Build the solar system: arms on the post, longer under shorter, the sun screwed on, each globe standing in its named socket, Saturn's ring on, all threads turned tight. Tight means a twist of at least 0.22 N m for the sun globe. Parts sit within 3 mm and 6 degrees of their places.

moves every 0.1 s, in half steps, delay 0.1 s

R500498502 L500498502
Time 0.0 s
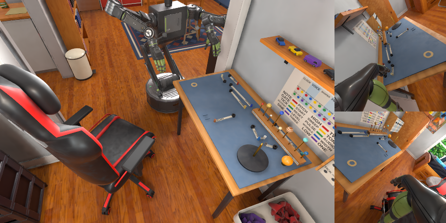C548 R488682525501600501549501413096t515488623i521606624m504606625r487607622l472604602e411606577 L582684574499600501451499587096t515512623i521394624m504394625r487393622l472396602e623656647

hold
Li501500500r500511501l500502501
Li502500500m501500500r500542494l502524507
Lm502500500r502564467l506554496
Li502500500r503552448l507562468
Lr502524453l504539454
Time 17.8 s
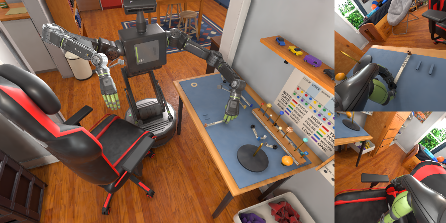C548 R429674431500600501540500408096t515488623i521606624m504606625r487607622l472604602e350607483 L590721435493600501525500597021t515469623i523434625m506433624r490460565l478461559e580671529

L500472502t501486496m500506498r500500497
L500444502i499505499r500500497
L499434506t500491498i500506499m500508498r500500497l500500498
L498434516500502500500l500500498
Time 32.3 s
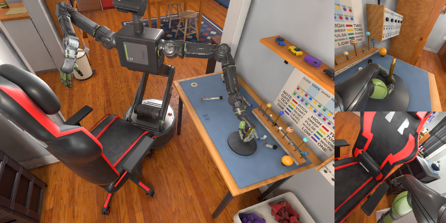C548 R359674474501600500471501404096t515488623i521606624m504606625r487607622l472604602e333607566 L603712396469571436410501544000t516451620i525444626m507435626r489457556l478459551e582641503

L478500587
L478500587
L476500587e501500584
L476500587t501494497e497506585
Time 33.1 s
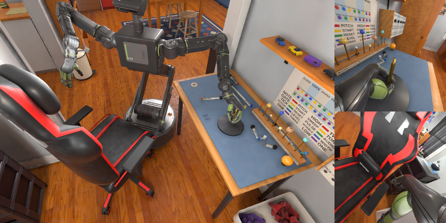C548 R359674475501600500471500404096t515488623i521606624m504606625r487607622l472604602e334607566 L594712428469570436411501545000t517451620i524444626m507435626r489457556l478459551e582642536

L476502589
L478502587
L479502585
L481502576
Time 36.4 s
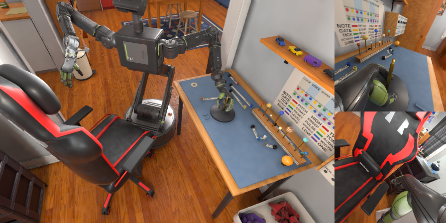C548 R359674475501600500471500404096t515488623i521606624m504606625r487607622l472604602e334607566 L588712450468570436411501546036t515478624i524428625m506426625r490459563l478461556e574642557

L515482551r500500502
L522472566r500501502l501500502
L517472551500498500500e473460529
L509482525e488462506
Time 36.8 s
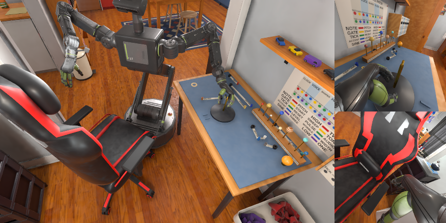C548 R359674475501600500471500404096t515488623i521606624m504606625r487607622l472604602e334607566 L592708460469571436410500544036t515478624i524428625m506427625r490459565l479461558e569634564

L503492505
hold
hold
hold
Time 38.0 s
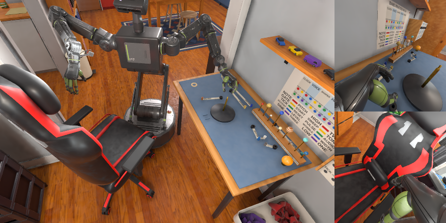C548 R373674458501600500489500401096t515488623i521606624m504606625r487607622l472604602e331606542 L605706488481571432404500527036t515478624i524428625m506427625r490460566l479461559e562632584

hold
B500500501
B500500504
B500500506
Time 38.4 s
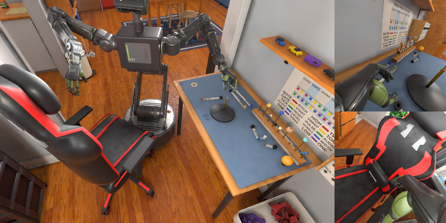C548 R374674457501600500490500401096t515488623i521606624m504606625r487607622l472604602e331606541 L605706490482571432403500526036t515478624i524428625m506427625r490460566l479461559e562632585

B501500507
B501500509
B500500510
B500500511
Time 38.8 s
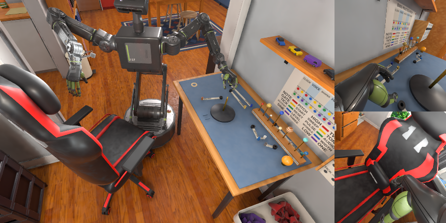C548 R376674455501600500492500400096t515488623i521606624m504606625r487607622l472604602e331607538 L607706494484571431403500523036t515478624i524428625m506427625r490460566l479461559e561632588

B500500513
B500499514
B500499515
B500500516
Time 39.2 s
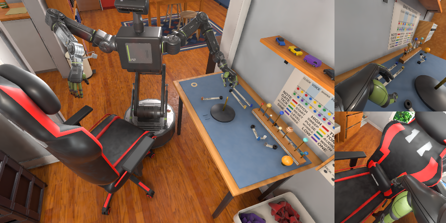C548 R380674452501600500497500400096t515488623i521606624m504606625r487607622l472604602e331607532 L608706500487571430402500519036t515478624i524428625m506427625r490460566l479461559e558632592

B500500516
B501500516
B501500517
B500500518
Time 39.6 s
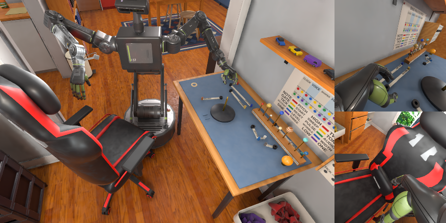C548 R385674448501600500502500400096t515488623i521606624m504606625r487607622l472604602e332607526 L610706508490571430401500514036t515478624i524428625m506427625r490460566l479461559e556632597

B500499517
B500499517
L498498500 B500500517
B501500516
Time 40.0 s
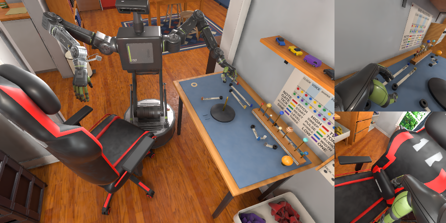C548 R389674444501600500507500400096t515488623i521606624m504606625r487607622l472604602e333607519 L612706516494571429400500508036t515478624i524428625m506427625r490460566l479461559e552632603

B501500515
B500500515
B500500514
B500499513
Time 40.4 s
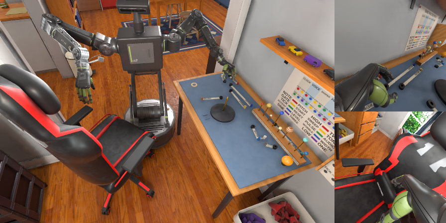C548 R394674441501600500512500401096t515488623i521606624m504606625r487607622l472604602e334606514 L613706523497571429400500504036t515478624i524428625m506427625r490460566l479461559e550632607

B500499512
B500500510
B500500509
B500500507
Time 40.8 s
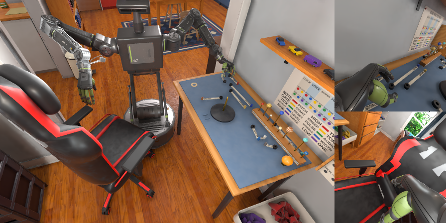C548 R397674439501600500515500401096t515488623i521606624m504606625r487607622l472604602e335607510 L613706529500571429400500501036t515478624i524428625m506427625r490460566l479461559e547632610

B500500506
B500500504
hold
hold
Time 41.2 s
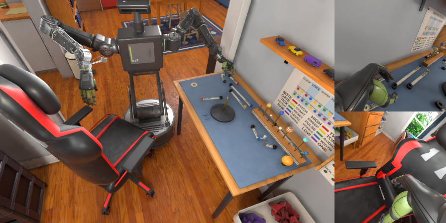C548 R399674439501600500516500401096t515488623i521606624m504606625r487607622l472604602e336607508 L613706531501571429400500499036t515478624i524428625m506427625r490460566l479461559e546632611

B501500501
B501500503
B500500505
B500500506
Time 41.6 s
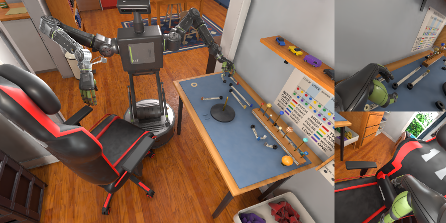C548 R400674438501600500517500401096t515488623i521606624m504606625r487607622l472604602e336607507 L614706532501571429400500499036t515478624i524428625m506427625r490460566l479461559e546632612

B500500506
B500500507
B500500508
B500500508
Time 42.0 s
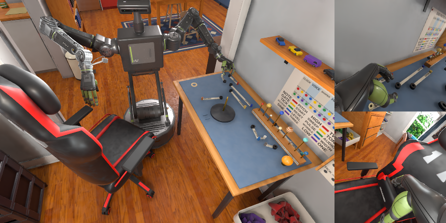C548 R402674437501600500519500402096t515488623i521606624m504606625r487607622l472604602e337607504 L614706535503571429400500496036t515478624i524428625m506427625r490460566l479461559e544632614

B500500508
B500500507
B500500506
B500500504
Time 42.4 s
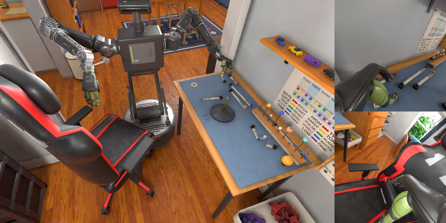C548 R404674436501600500521500402096t515488623i521606624m504606625r487607622l472604602e338607502 L614706539504571429400500494036t515478624i524428625m506427625r490460566l479461559e543632615

B500500503
hold
hold
L499498494502500500500t500501500i500499500m500499500
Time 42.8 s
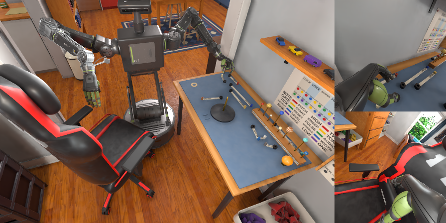C548 R405674435501600500522500402096t515488623i521606624m504606625r487607622l472604602e338607501 L614706540505571429400500494036t515478624i524428625m506427625r490460566l479461559e542632616

L499492475510494500500
L500488453519490498500
L498486436525486499500
L497486430529484500500
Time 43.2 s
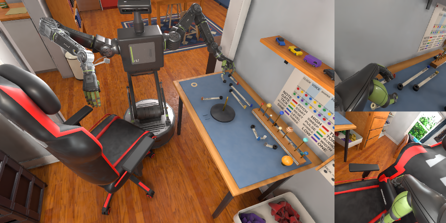C548 R405674435501600500522500402096t515488623i521606624m504606625r487607622l472604602e338606501 L614704531510579439401502487038t515479624i524427625m506426625r490460566l479461559e553619605

L497488430531484501500
L497488430529484500500e565462404
L497488430528482502500e558486415
L498488428530482505500
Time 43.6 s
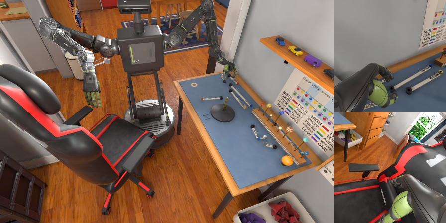C548 R405674435500600500522500402096t515488623i521606624m504606625r487607622l472604602e338606501 L613703517515590460403506475038t515479624i524427625m506426625r490460566l479461559e568609584

L498488428530482505500
L498488428528482504500
L500488428527482506500
L499488430527484506500
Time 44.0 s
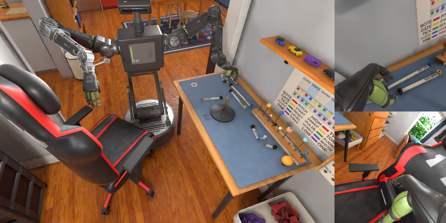C548 R405674435500600500522500402096t515488623i521606624m504606625r487607622l472604602e338607501 L613701502515597484407509464038t515479624i524427625m506426625r490460566l479461559e581620568

L499488440523486505500
L499490457517488506500
L501494478508492502500
L501496494502496498500
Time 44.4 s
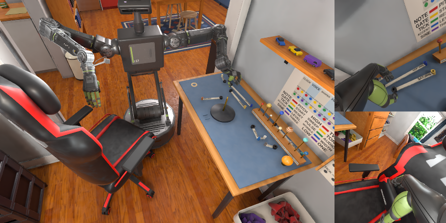C548 R405674435500600500522500402096t515488623i521606624m504606625r487607622l472604602e338607501 L612700494511599499410510457038t515479624i524427625m506426625r490460566l479461559e588643559

hold
hold
L500498498
hold
L498498498
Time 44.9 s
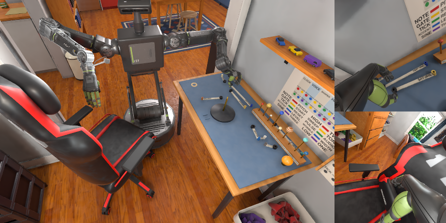C548 R405674435501600500522500402096t515488623i521606624m504606625r487607622l472604602e338607501 L612699494512599499410510457038t515479624i524427625m506426625r490460566l479461559e588644559

L495500493500504500500
L489504483498510502500
L485506474497514505500
L479508467497518505500
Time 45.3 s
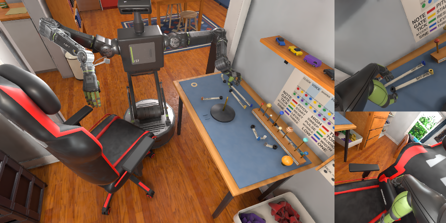C548 R405674435501600500522500402096t515488623i521606624m504606625r487607622l472604602e338607501 L611700491511599497408509461038t515479624i524427625m506426625r490460566l479461559e588646558

Re500502500 L474510461496522507500e500542492
L472510459494526509500e498552491
L472512461494528509500e496558501
L475510466492528506500e491564502
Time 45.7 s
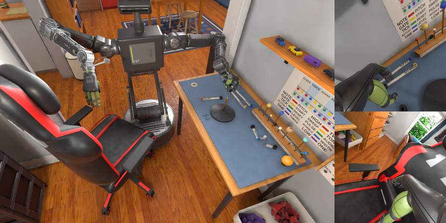C548 R405674435501600500522500402096t515488623i521606624m504606625r487607622l472604602e338607502 L605703483504600493403502478038t515479624i524427625m506426625r490460566l479461559e588657557

L481508475491526504500e486570509
L490508490491522504500e480572518
L501506504491516502500e472574522
L512506519494512501500e467576529
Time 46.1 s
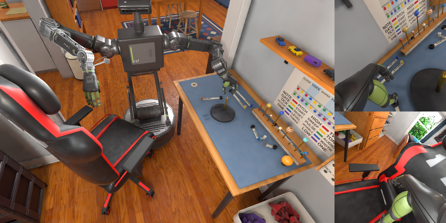C548 R405674435501600500522500402096t515488623i521606624m504606625r487607622l472604602e338607501 L602705479498599486400497496038t515479624i524427625m506426625r490460566l479461559e583673560

L520506537495508497500e461570536
L529506554497502495500e459560546
L536506570502498492500e455552545
L537506580504496491500e453546547
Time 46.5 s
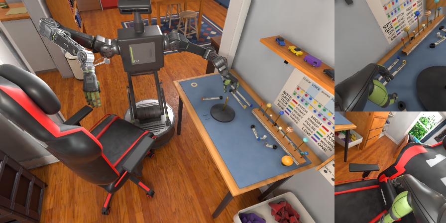C548 R405674435501600500522500402096t515488623i521606624m504606625r487607622l472604602e338607501 L607706488499598483400499501038t515479624i524427625m506426625r490460566l479461559e574687569

L536504588506492491500e453538547
L533502589508490492500e457528544
L530502587510490492500e460520540
L523502579510490492500e465514535
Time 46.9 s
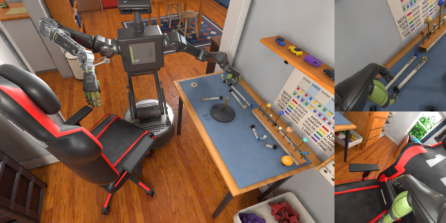C548 R405674435501600500522500402096t515488623i521606624m504606625r487607622l472604602e338607501 L616707508506599487400506495038t515479624i524427625m506426625r490460566l479461559e564694579

L516498565510492494500e471510526
L510498547507494495500
L506498526505496497500
hold
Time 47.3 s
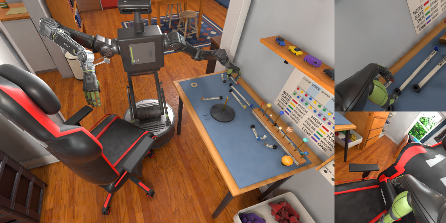C548 R405674435501600500522500402096t515488623i521606624m504606625r487607622l472604602e338607501 L619707522511599493401510490038t515479624i524427625m506426625r490460566l479461559e560695584

hold
hold
hold
hold
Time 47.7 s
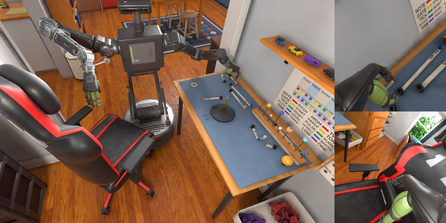C548 R405674435501600500522500402096t515488623i521606624m504606625r487607622l472604602e338607501 L620707522511599494401510490038t515479624i524427625m506426625r490460566l479461559e560695584

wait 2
L500490498
L500486498
L498508498
L498536498
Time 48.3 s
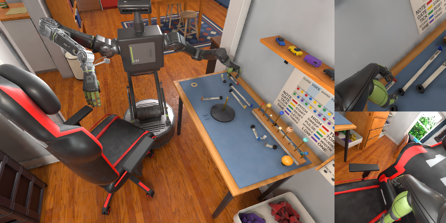C548 R405674435501600500522500402096t515488623i521606624m504606625r487607622l472604602e338607501 L620707522511599494401510490038t515479624i524427625m506426625r490460566l479461559e560695584

L500550498
L500548498
L500528500
hold
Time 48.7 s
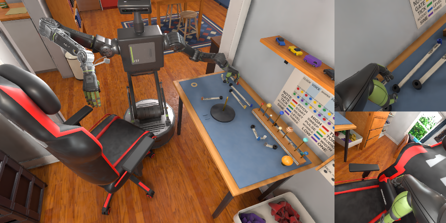C548 R405674435501600500522500402096t515488623i521606624m504606625r487607622l472604602e338607501 L620716522511599494401510490038t515479624i524427625m506426625r490460566l479461559e556698585

hold
hold
L502518498500498500500t501497500i500502500m500501500
L502534500t501489498i499506499m500505499r500500498l500500499e490504506
L500524500t500495500i500505500m500504500r500500501l500500501
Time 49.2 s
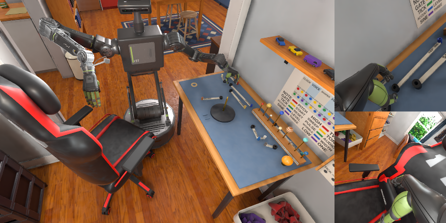C548 R405674435501600500522500402096t515488623i521606624m504606625r487607622l472604602e338607501 L620719522511599494401510489036t515478624i524428625m506427625r490460566l479461559e555699586

L500506500t500497500i500505500m500504500r500500501
Lt500500501i500503500m500503501
Lt500498500i500505500m500504500
Lt500497500i500505500m500504500
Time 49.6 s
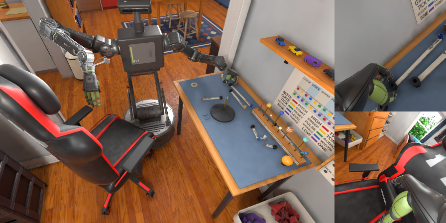C548 R405674435501600500522500402096t515488623i521606624m504606625r487607622l472604602e338607501 L620721523511599494401510489025t515473624i524434625m506432625r490460566l478461560e554699586

Lt500496500m500505500
Li500501500m500504500
Lt500502500m500505500
Lm500505500
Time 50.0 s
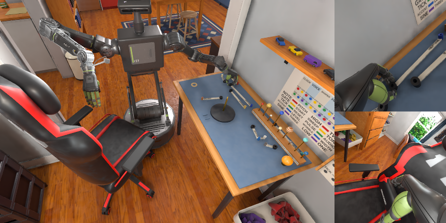C548 R405674435501600500522500402096t515488623i521606624m504606625r487607622l472604602e338607501 L620721523511599494401510489019t515471624i524436626m506437625r490459566l478461560e554699586

Lt500499500i500502500m500501500
Lt501486497i499507498m500504498r500500498l500500498
Lt502477494i498510497m500507496r500500497l501500497
Lt501481494
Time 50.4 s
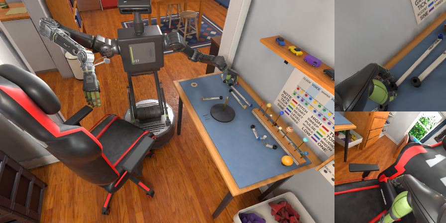C548 R405674435501600500522500402096t515488623i521606624m504606625r487607622l472604602e338607501 L620721523511599494401510489017t515470624i524438625m506439625r490459565l478461559e554699586

L500494498t502480493i498510496m499509495r500500497l501499497
L500472498i499511496m499509496r500500497
L500448498500502500500t502480493l501500498
L499432494502510500500t502479492r500500497l500500498
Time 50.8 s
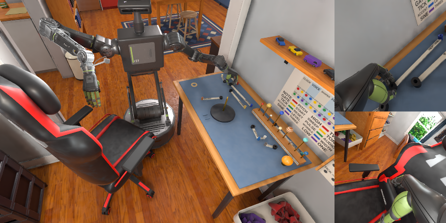C548 R405674435501600500522500402096t515488623i521606624m504606625r487607622l472604602e338607501 L620717523511599494401510489015t515469624i524438625m506440624r490460562l479460556e556698585

L496426489502518500500i498511496m500509496l500500498
L496426483502526500500t502478492i497512496r500499497l500500498e529472498
L497428479502532498500m500510496r500499497l500499498e529468498
L496430474502532498500t503477492l500499498
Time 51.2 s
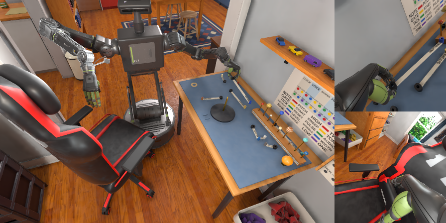C548 R405674435501600500522500402096t515488623i521606624m504606625r487607622l472604602e338607501 L619701520510599494401510505015t515469624i524438625m506440624r490459559l479460553e562692585

L494430472502532500500i498513496r500499498
L493428468502532500500t503476491l500499499
L492428463502530498500i498514495m500511495r500499499
L494438464502522498500t502475491r500499499
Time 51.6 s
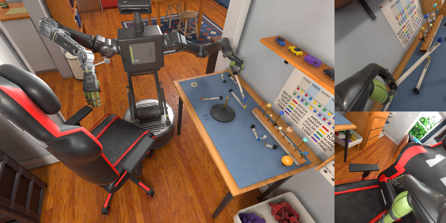C548 R405674435501600500522500402096t515488623i521606624m504606625r487607622l472604602e338607501 L618686514509599493405511530015t515469624i524438625m506440625r490458557l478459551e570685580

L494450470500512500500t503474490
L496470483
L497490493i497514495m499512495
L498498498500500500500t503473489
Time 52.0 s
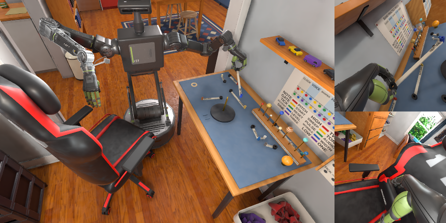C548 R405674435501600500522500402096t515488623i521606624m504606625r487607622l472604602e338607501 L617677509508599493408511537015t515469624i524438625m507440625r490457556l478458551e575681577

hold
B500500499
B500500491
B500500476
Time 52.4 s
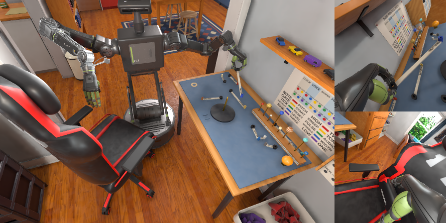C548 R404674435501600500521500402096t515488623i521606624m504606625r487607622l472604602e337607503 L617677508508599493408511538015t515469624i523438625m506440625r490457556l478458551e575681576

B500500459
B500500446
B500500438
B500500436
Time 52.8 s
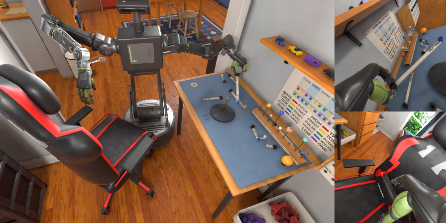C548 R390674443501600500508500400096t515488623i521606624m504606625r487607622l472604602e332607521 L611677486507599491414511550015t515469624i523438625m506440625r490457556l478458551e579681557

B500500439
B500500447
B500500459
B500500474
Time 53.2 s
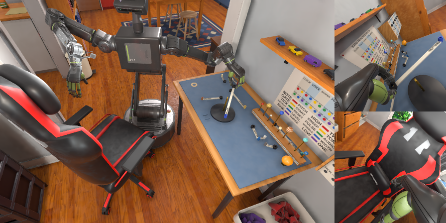C548 R374674456501600500490500400096t515488623i521606624m504606625r487607622l472604602e330607541 L598677460506599491424511564015t515469624i523438625m506440625r490457556l478458551e579681536

hold
hold
L494488490 B500500500
L487482483
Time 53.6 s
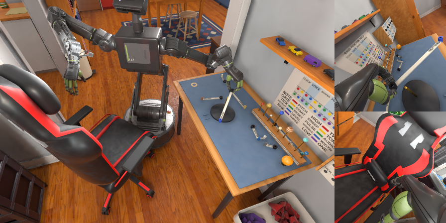C548 R371674458501600500487500401096t515488623i521606624m504606625r487607622l472604602e330607543 L596677455505599490426511566015t515469624i523438625m506440625r490457556l478458551e579680533

L487494483
L490510488
L495522493500502500500
L498528498
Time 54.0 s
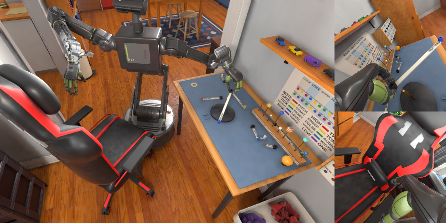C548 R371674458501600500487500401096t515488623i521606624m504606625r487607622l472604602e330607544 L593677452506599490426511567015t515469624i523438625m506440625r490457556l478458551e580679532

L498520500
hold
hold
hold
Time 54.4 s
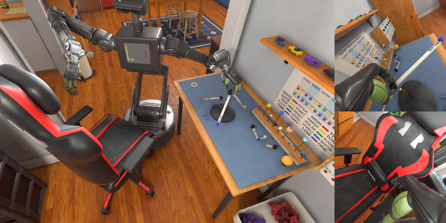C548 R371674459501600500487500401096t515488623i521606624m504606625r487607622l472604602e330607544 L593681452505599490427510567015t515469624i523438625m506440625r490457556l478458551e579681534

L498500498498500502500
L496502499495500503500
L492504498493500505500
L492506498492500506500
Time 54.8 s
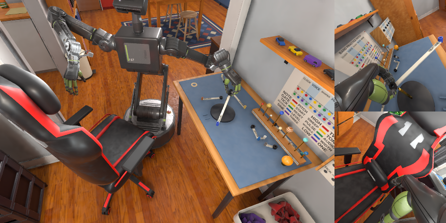C548 R371674459501600500487500401096t515488623i521606624m504606625r487607622l472604602e330607544 L592681452503599487426511567015t515469624i523438625m506440625r490457556l478458551e578683534

L492506498492500506500
L492506498493500505500
L494506499495500505500
L495508497497500503500
